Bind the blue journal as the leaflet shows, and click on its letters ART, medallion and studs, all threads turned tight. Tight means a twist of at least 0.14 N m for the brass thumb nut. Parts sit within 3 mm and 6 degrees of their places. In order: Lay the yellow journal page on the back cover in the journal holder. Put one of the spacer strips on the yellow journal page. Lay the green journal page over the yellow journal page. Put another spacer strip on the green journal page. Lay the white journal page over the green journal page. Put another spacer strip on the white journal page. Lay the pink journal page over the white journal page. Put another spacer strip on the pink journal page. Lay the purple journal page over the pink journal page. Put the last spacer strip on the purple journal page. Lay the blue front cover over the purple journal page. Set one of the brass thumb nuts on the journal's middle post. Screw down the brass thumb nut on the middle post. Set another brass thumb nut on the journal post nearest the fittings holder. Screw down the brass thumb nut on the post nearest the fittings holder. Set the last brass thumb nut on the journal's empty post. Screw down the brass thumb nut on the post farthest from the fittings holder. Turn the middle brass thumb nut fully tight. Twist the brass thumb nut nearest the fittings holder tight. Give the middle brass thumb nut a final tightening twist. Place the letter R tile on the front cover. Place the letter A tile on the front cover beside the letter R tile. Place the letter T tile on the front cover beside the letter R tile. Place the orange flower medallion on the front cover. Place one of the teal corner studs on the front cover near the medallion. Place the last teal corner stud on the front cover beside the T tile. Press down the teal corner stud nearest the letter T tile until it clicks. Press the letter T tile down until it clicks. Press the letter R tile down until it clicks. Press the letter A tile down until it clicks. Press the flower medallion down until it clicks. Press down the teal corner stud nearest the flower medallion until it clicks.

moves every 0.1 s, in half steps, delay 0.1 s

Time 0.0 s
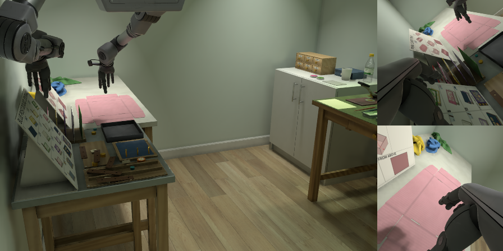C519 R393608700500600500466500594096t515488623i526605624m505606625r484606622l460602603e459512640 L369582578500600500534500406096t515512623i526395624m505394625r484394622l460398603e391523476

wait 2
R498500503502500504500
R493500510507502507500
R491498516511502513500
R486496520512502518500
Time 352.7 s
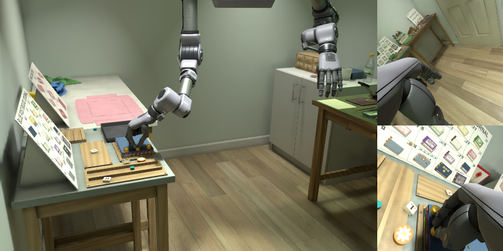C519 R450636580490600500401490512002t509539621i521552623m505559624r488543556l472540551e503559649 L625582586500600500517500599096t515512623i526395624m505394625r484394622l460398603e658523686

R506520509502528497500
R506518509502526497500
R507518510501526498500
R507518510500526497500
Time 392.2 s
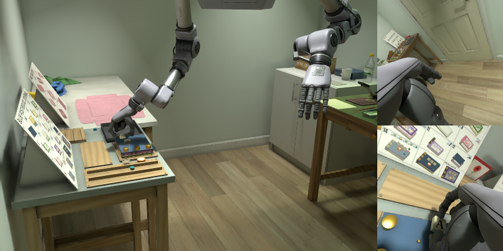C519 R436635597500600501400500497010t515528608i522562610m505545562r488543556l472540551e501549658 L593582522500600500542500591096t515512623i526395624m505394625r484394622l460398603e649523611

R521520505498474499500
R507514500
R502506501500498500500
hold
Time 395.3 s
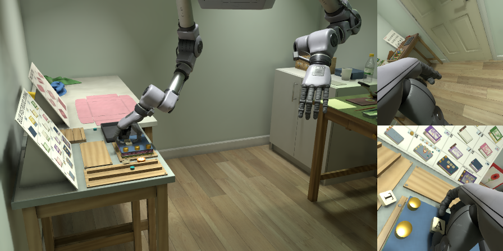C519 R439639592500600497401499487017t516524608i523569610m505543573r489541564l473538558e502550656 L593582522500600500542500591096t515512623i526395624m505394625r484394622l460398603e649523611

R497476493511492495500t500499500i500501500m500500502
R496472482526474487500m500500501
R496470468537460479500
R499474467539454473500
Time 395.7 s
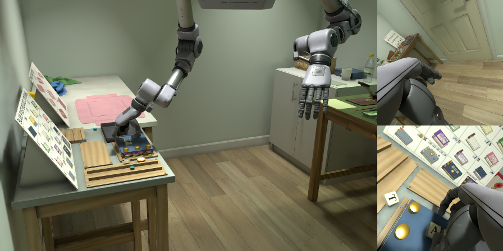C519 R439633589509598518407515468019t516523608i523570610m505544574r489540566l473538559e501551653 L593582522500600500542500591096t515512623i526395624m505394625r484394622l460398603e649523611

R499480470535452471500
R498484472530450472500
R498488472526446470500
R498492472522444469500
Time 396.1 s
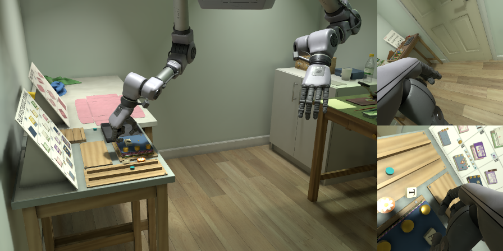C519 R439630584517590541427540445019t516523608i523570610m505544574r489540566l473538559e492556643 L593582522500600500542500591096t515512623i526395624m505394625r484394622l460398603e649523611

R499494474515446469500
R500498476510444468500
R499500477505444469500
R499500477500444468500
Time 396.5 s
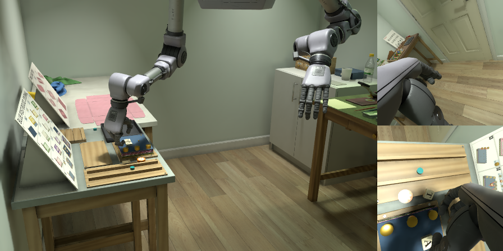C519 R439629579516581556472559424019t516523608i523570610m505544574r489540566l473538559e482557635 L593582522500600500542500591096t515512623i526395624m505394625r484394622l460398603e649523611

R499500480495444469500
R501502481489444470500
R501504481484444471500
R499504480480446473500
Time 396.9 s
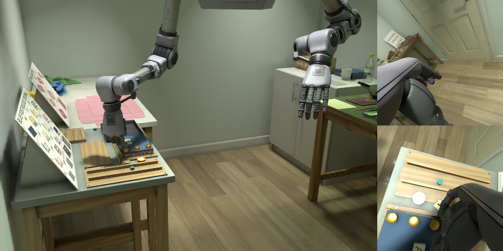C519 R439629574510583555519552417019t516523608i523570610m505544574r489540566l473538559e474557631 L593582522500600500542500591096t515512623i526395624m505394625r484394622l460398603e649523611

R500504483476448475500
R502506484470448476500
R500510486466450478500
R498512486462452481500
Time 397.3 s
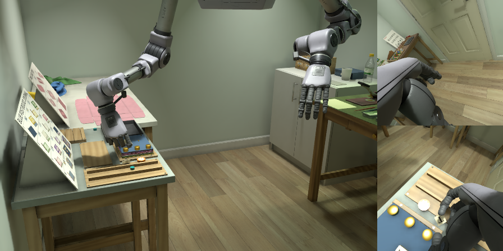C519 R439631570507591541554531422019t516523608i523570610m505544574r489540566l473538559e466555629 L593582522500600500542500591096t515512623i526395624m505394625r484394622l460398603e649523611

R498514489460454484500
R500516490456456486500
R499518487453456486500
R498520489451458490500
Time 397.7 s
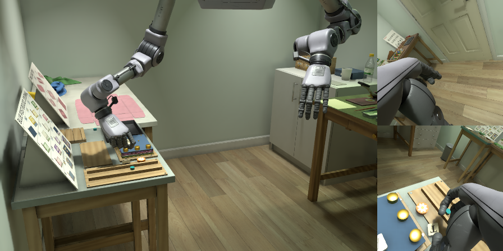C519 R439635567508599512580501440019t516523608i523570610m505544574r489540566l473538559e460553629 L593582522500600500542500591096t515512623i526395624m505394625r484394622l460398603e649523611

R498524489449462493500
R499530492446464493500
R497526493457472494500
R498520496480486498500
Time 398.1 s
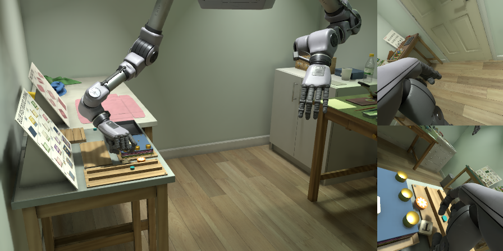C519 R439640563515597479592479466019t516523608i523570610m505544574r489540566l473538559e455552624 L593582522500600500542500591096t515512623i526395624m505394625r484394622l460398603e649523611

R501514498
hold
hold
hold
hold
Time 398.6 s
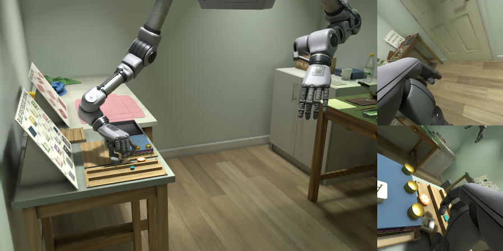C519 R439642563515596477592478468019t516523608i523570610m505544574r489540566l473538559e454552622 L593582522500600500542500591096t515512623i526395624m505394625r484394622l460398603e649523611

R502504504
R507510507498498499500
R510516510
R510518507
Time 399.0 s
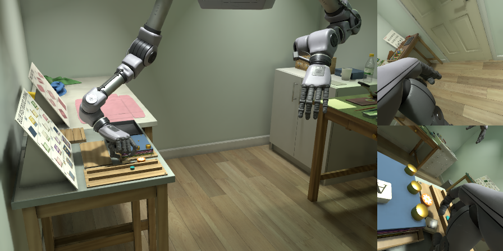C519 R440644564516596476592477469019t516523608i523570610m505544574r489540566l473538559e455552622 L593582522500600500542500591096t515512623i526395624m505394625r484394622l460398603e649523611

R506518502
R504516498
R502512497
R501508498
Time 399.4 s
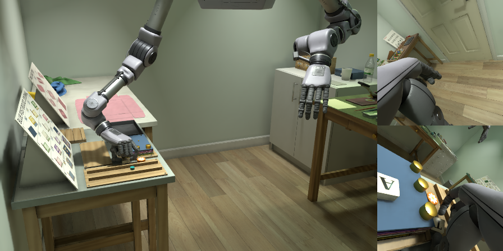C519 R441647564516596476592477469019t515523608i523570610m505544574r489540566l473538559e455552618 L593582522500600500542500591096t515512623i526395624m505394625r484394622l460398603e649523611

R502506501
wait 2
Rt501502500i500498500
Rt500505500i499495500
hold
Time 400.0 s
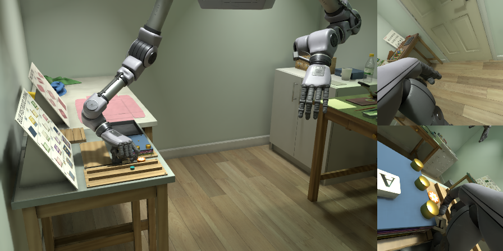C519 R442648564516596476592477469017t515524608i523569610m505544574r489540566l473538559e455552617 L593582522500600500542500591096t515512623i526395624m505394625r484394622l460398603e649523611

Ri499495500
R500500500i500495500
Rt501501500i500495500
Rt501499499i500499499
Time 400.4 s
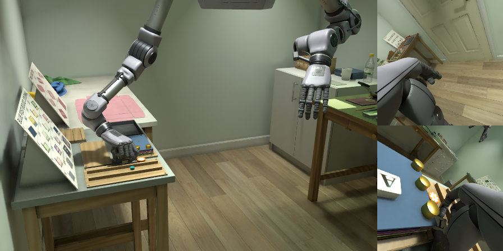C519 R442648564516596477592477469011t515527608i522563610m505544574r489540566l473538559e455552617 L593582522500600500542500591096t515512623i526395624m505394625r484394622l460398603e649523611

Rt501502499i500498498m500500498r500500498l500500498
Rt501502499i500499498m500500497r500500497
Rt501503500i500498500m500500497l500500497
Rm500500497r500500497
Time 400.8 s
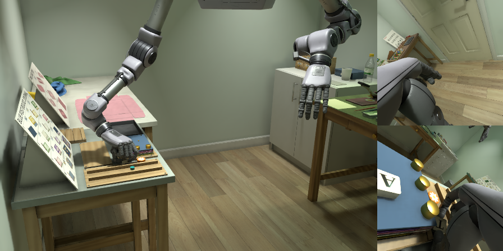C519 R442648564516596477592477469011t515527608i522562609m505544571r489540563l473538557e455552617 L593582522500600500542500591096t515512623i526395624m505394625r484394622l460398603e649523611

Ri500497500m500500497l500501498
Ri500496499r500501498
hold
R500496500
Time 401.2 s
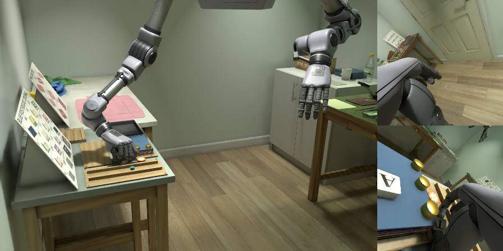C519 R442648564516596477592477469010t515527608i522562610m505544568r488541560l473539555e455552617 L593582522500600500542500591096t515512623i526395624m505394625r484394622l460398603e649523611

R499492502
R500488503
R500486500
R500486500
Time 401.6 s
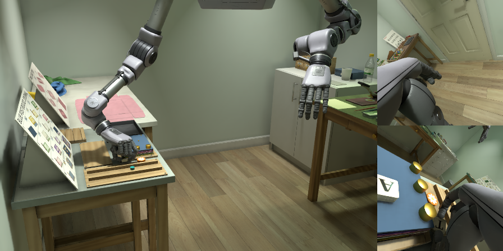C519 R441646565516596477592478469010t515527609i522561610m505544568r488541560l473539555e456552621 L593582522500600500542500591096t515512623i526395624m505394625r484394622l460398603e649523611

R499478504500498500500
R496440517503494502500
R494402530507488505500
R494384543511484508500t500504499m500500499l500500499
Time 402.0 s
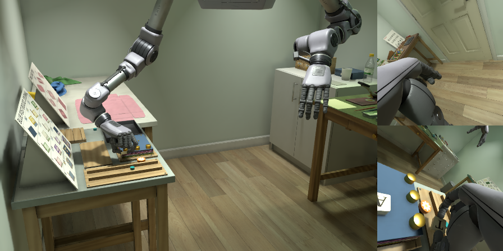C519 R441633568514597480594480473010t515527609i522561610m505544568r488541560l473539555e455551634 L593582522500600500542500591096t515512623i526395624m505394625r484394622l460398603e650523610

R496384551513478509500i500496498r500500499
R492404573521468512500t500505498m500500498l500500498
R488440592526462516500i500495498m500501498r500501498l500501498
R489502595527462517500t501506498m500500497r500501498
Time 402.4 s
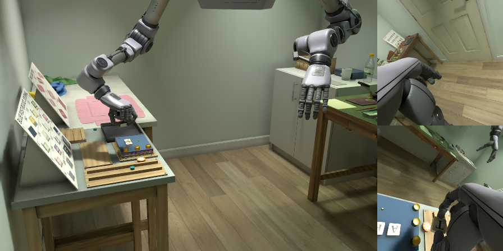C519 R439613584506600496599493492010t514528608i522561610m505544566r488542559l473539553e448542651 L593582522500600500542500591096t515512623i526395624m505394625r484394622l460398603e650523610

R489566585524466515500i499494497m500500497r500501497l500501498
R492606566519472511500m500501498
R494616550516478509500m500501498
R499586529511486505500
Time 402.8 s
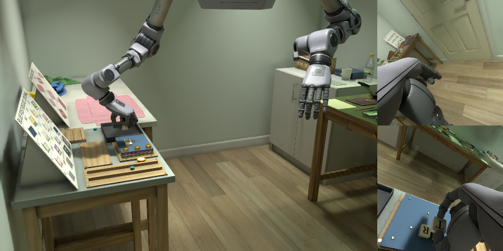C519 R436632600497599511599501512010t514528608i522561610m505545563r488543556l472540551e459550643 L593582522500600500542500591096t515512623i526395624m505394625r484394622l460398603e649523611

R502546511505492503500
R499518504
hold
Rt501503499i500497498m500500501
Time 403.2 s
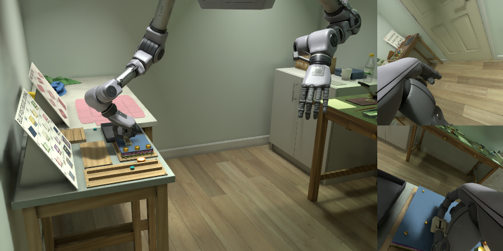C519 R436638601495599513599503516010t514528608i522561610m505545563r488543556l472540551e461552639 L593582522500600500542500591096t515512623i526395624m505394625r484394622l460398603e649523611

Rm500499502r500499501l500500501
Rm500499503r500499502l500499502
R498502506502502501500t501503499i500497499m500499503r500499503
R497504515502504501500m500500503l500499502
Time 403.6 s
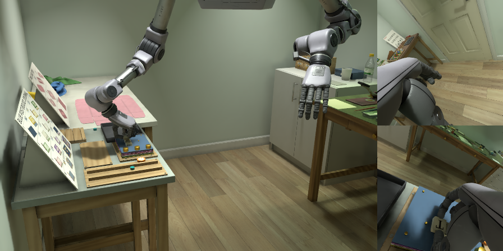C519 R436638602495599513599503515010t514528608i522562610m505544566r488542558l473539553e462552640 L593582522500600500542500591096t515512623i526395624m505394625r484394622l460398603e649523611

R497506522500506500500
R497508525500508500500
R497508518500506500500
R500510507
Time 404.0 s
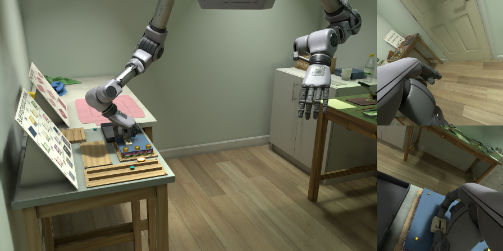C519 R436640606496599514599503511010t515528608i522562610m505544567r488541559l473539554e460551643 L593582522500600500542500591096t515512623i526395624m505394625r484394622l460398603e649523611

R500510500
R500508497
R500504500
Rr500500501
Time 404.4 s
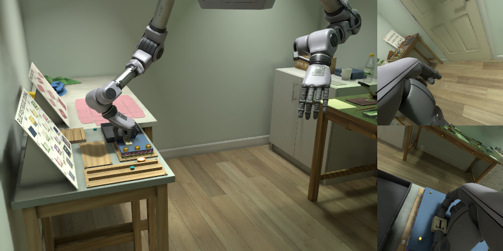C519 R436641606496599513599503511010t515528608i522562610m505544567r488541560l473539554e461551642 L593582522500600500542500591096t515512623i526395624m505394625r484394622l460398603e649523611

Rt501504499i500496498
Rm500500499r500500499l500500499
hold
Rt500501500i500499500r500500499
Rt500499500i500501500m500500501r500500501l500500501
Rm500500501
Rt500499500i500501500
Rt500499500i500501500
Rt500497500i500503500
Rt500495500i500504500
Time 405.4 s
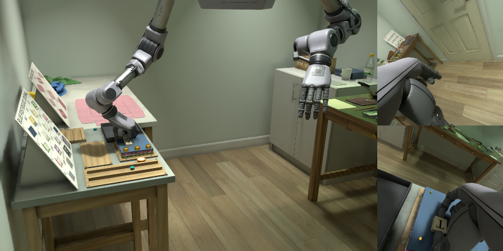C519 R436641606496599513599503511013t514526608i522563610m505544567r488541560l473539554e461551642 L593582522500600500542500591096t515512623i526395624m505394625r484394622l460398603e649523611

Rt500497500i500505500m500500502r500499502l500500501
Rt501500500i500503500m500499504r500499504l500499503
Rt501502500m500499505r500499504l500499504
R500494500m500500504r500500503
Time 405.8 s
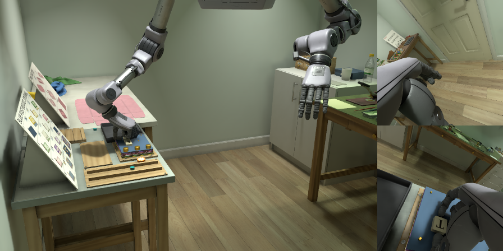C519 R436641606496599513599503511018t515523608i523568610m505543570r489540563l473538556e461551642 L593582522500600500542500591096t515512623i526395624m505394625r484394622l460398603e649523611

R500488500r500500502l500500502
R499482502
R502476497t500499500i500502500m500500501r500500501l500500501
R515470464497506498500t500495500i500505500
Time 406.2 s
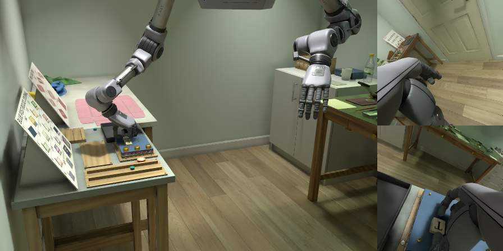C519 R436638606496599513599503511017t515524608i523569610m505544573r489540565l473538559e460550645 L593582522500600500542500591096t515512623i526395624m505394625r484394622l460398603e649523611

R533468426494512498500
R544478404491514499500i500503500
R546492400490514497500
R546506400490514497500
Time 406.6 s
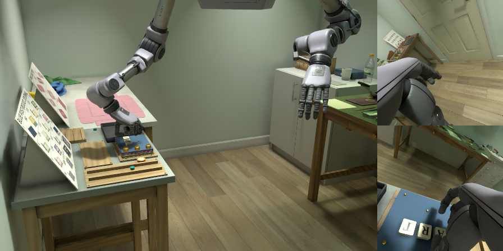C519 R444633587498600508600502501024t515519608i523573610m505544574r489540566l473538559e465553638 L593582522500600500542500591096t515512623i526395624m505394625r484394622l460398603e649523611

R544518404491514499500
R544534406491514499500
R539546417491512499500
R526538450
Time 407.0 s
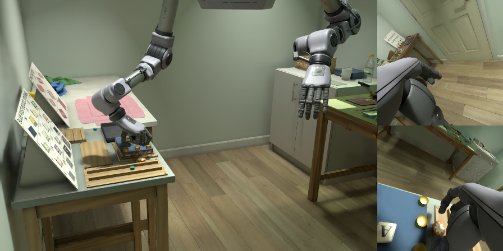C519 R453638569500600502600500492024t515519608i523574610m505544574r489540566l473538559e473558622 L593581522500600500542500591096t515512623i526395624m505394625r484394622l460398603e649523611

R510522483
R499508502
hold
hold
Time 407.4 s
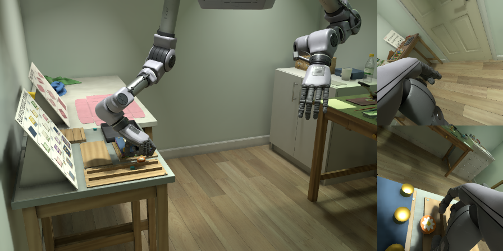C519 R455642565500600501600500490024t515519608i523574610m505544574r489540566l473538559e474558619 L593582522500600500542500591096t515512623i526395624m505394625r484394622l460398603e649523611

R500500500
hold
R502504504
R503508507
R504510512
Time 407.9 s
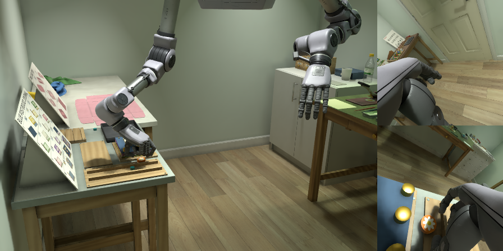C519 R455643566500600501600500490024t515519608i523574610m505544574r489540566l473538559e474558619 L593582522500600500542500591096t515512623i526395624m505394625r484394622l460398603e649523611

R504512515
R504514512
R503514507
R500512500
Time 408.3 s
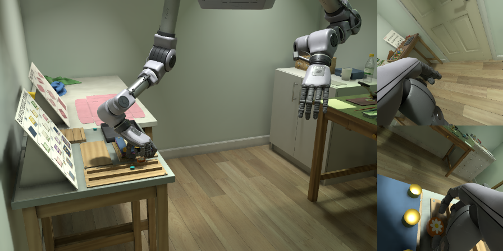C519 R456646568500600501600500490024t515519608i523574610m505544574r489540566l473538559e474558620 L593582522500600500542500591096t515512623i526395624m505394625r484394622l460398603e649523611

R499512502
R500510500
R500508500
hold
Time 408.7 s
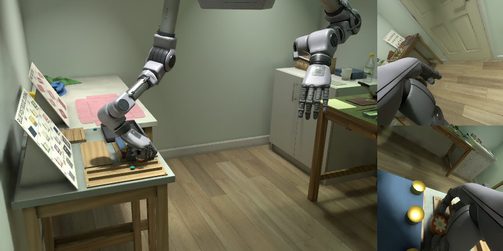C519 R456648568500600501600500490024t515519608i523574610m505544574r489540566l473538559e474558619 L593582522500600500542500591096t515512623i526395624m505394625r484394622l460398603e649523611

hold
Rt500502500i500499500
Rt500506500i499495500
hold
Ri499495500
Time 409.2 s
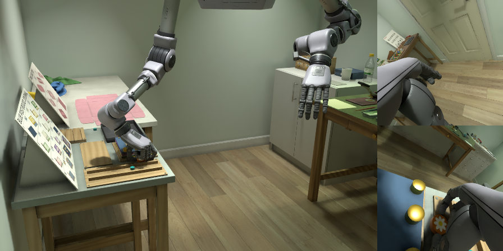C519 R456648568500600501600500490018t515524608i523570609m505544574r489540566l473538559e474558618 L593582522500600500542500591096t515512623i526395624m505394625r484394622l460398603e649523611

Ri499495500
Rt500497500i500499500
Rt501500499i500498499m500500499r500500499l500500499
Rt501504499i500496498m500500497r500500497l500500497
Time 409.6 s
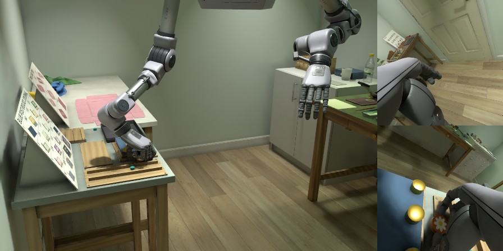C519 R456648568500600501600500490018t515523608i523567609m505544574r489540566l473538559e474558618 L593582522500600500542500591096t515512623i526395624m505394625r484394622l460398603e649523611

hold
Rt500506499i499495499m500500497r500500497l500500498
Rm500500497r500500497l500500498
Ri500494498m500500497l500500498
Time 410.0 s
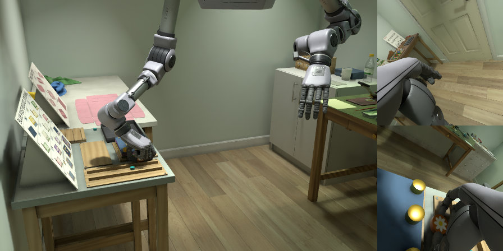C519 R456649568500600501600500490016t515524608i523566609m505544570r489540562l473538556e474558618 L593582522500600500542500591096t515512623i526395624m505394625r484394622l460398603e649523611

Rt501506499m500500497r500500497l500500498
Rm500500497l500501498
R500496500t501506498m500500497r500501497l500501498
R502492501498498499500
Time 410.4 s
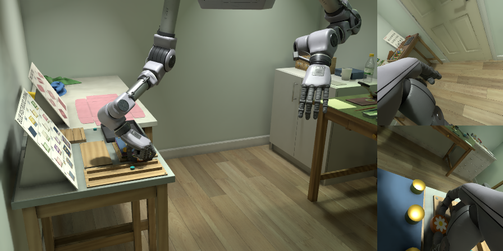C519 R456648568500600500600500491015t515525608i523566609m505544566r488541558l473539553e474558619 L593582522500600500542500591096t515512623i526395624m505394625r484394622l460398603e649523611

R502488501m500500497r500501498l500501498
R500486500
R500484500
R499482502500502500500m500501499r500501499l500501499
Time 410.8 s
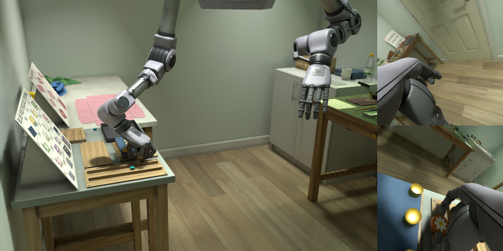C519 R456645568500600500600500491015t515525608i523566609m505544563r488542556l472539551e474558621 L593582522500600500542500591096t515512623i526395624m505394625r484394622l460398603e649523611

R494464513500522500500
R487442525500544500500
R480444545500554500500
R477462557500556497500
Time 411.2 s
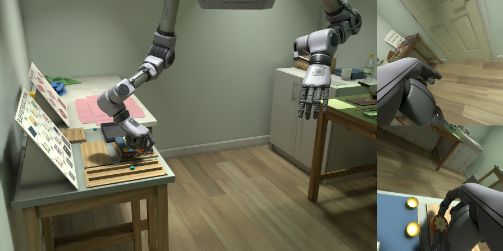C519 R453635573499600500594501466015t515525608i523566609m505545563r488543556l472540551e471555638 L593582522500600500542500591096t515512623i526395624m505394625r484394622l460398603e650523610

R473480572500556497500
R469494581498554499500
R465512591498552499500
R463526589500546500500
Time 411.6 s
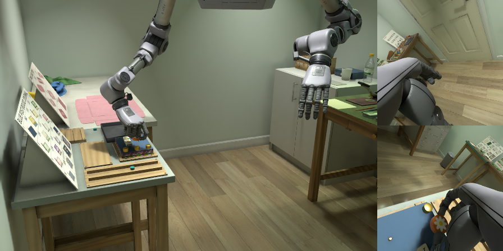C519 R447634590501600500573499431015t515525608i523566609m505545563r488543556l472540551e463542662 L593582522500600500542500591096t515512623i526395624m505394625r484394622l460398603e650523610

R476526561500530500500
R490518527499512502500
R497510505
R500504500500500500500
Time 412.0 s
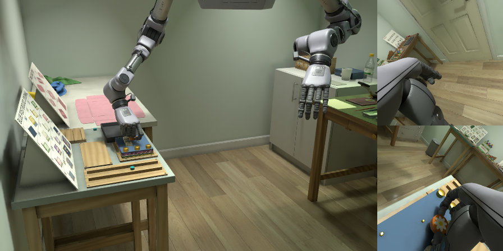C519 R443638598500600500563500422015t515525608i523566609m505545563r488543556l472540551e461538667 L593582522500600500542500591096t515512623i526395624m505394625r484394622l460398603e649523611

hold
hold
R505502503
R510504510500502500500
R515504513501504498500
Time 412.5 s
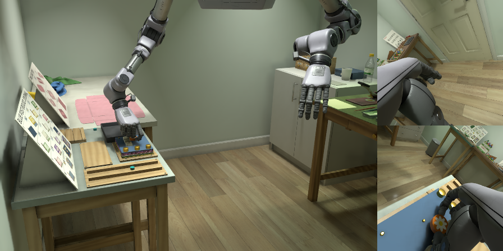C519 R444638599500600500562500422015t515525608i523566609m505545563r488543556l472540551e461538668 L593582522500600500542500591096t515512623i526395624m505394625r484394622l460398603e649523611

R518504516501504498500
R515506513
R514508512501502498500
R507508507
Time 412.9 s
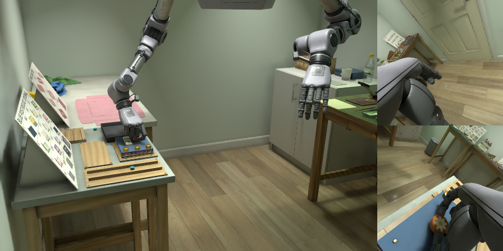C519 R448639602501600500561500420015t515525608i523566609m505545563r488543556l472540551e464538669 L593582522500600500542500591096t515512623i526395624m505394625r484394622l460398603e649523611

R502508501
R498508499
R500506500
hold
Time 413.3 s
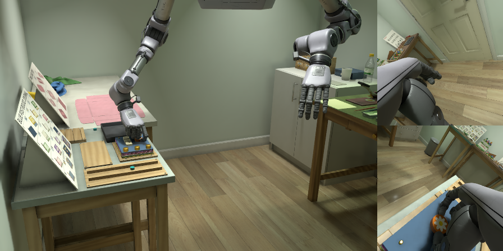C519 R448641602502600501560500420015t515525608i523566609m505545563r488543556l472540551e464539669 L593582522500600500542500591096t515512623i526395624m505394625r484394622l460398603e649523611

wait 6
Rt501503499i500497499
Rt501500500i500499500
Rt500499500i500501500
hold
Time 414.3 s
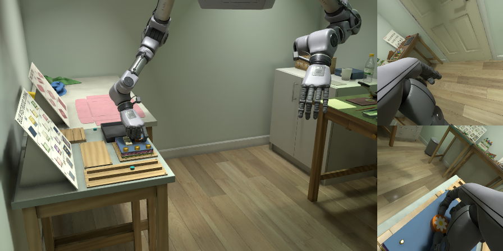C519 R448641603502600501560500420017t515524608i523568610m505545563r488543556l472540551e464539669 L593582522500600500542500591096t515512623i526395624m505394625r484394622l460398603e649523611

Rt500499500i500501500
Rt500498500
Rt500495501i501504500
Rt500496500
Rt500499500m500499503r500499503l500499502
Rm500499506r500498506l500499504
